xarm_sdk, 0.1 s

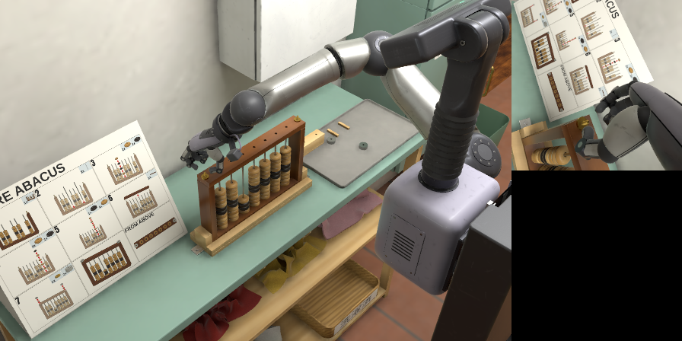R 494 165 225, 0 0 -100, 87 49 0, 14, tips 15 20 91, 14 58 92, 5 37 62, -8 34 55. Base. Camera -277 762 1086, 54 -52 -66, -70 -71 0
arm.set_servo_cartesian([494.1, 165.0, 225.1, -179.9, -0.2, 119.4])
arm.set_gripper_position(150)
arm.move_thumb(14.6, 20.4, 90.9)
arm.move_index(14.3, 57.8, 91.7)
arm.move_middle(5.4, 36.7, 61.9)
arm.move_ring(-8.4, 33.8, 54.9)
base.move(0.0, 0.0, 0.0)

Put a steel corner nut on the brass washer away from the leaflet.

arm.set_servo_cartesian([494.2, 165.2, 255.5, -179.9, -0.2, 119.5])
arm.set_gripper_position(155)
arm.move_index(14.3, 57.9, 91.7)
arm.move_middle(5.5, 36.7, 62.0)
arm.move_ring(-8.8, 34.3, 54.8)
base.move(0.1, 0.0, 0.0)
